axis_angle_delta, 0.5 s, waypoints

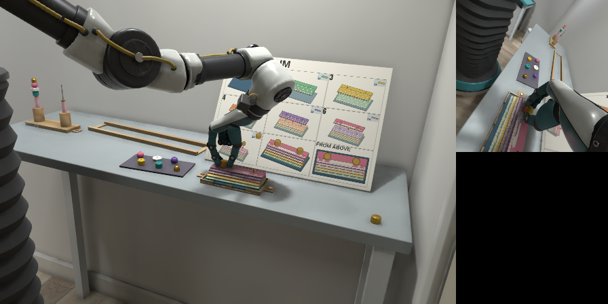R 512 -322 44, 0 0 -100, -14 99 0, 14, tips 15 30 125, 24 58 126, 7 61 125, -10 40 66, -21 39 59. Base. Camera -158 -829 390, 75 56 -36, 61 -79 4

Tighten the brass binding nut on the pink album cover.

position: 0.0 0.0 -0.2; rotation: -0.01 -0.01 -1.00 23.5; gripper: 0.0; thumb: 0.2 1.3 -0.4; index: -0.1 -0.7 -0.3; middle: -0.1 -0.5 -0.2; ring: 0.0 0.0 -0.4; little: 0.1 0.0 -0.3
base: 0.0 0.0 0.0
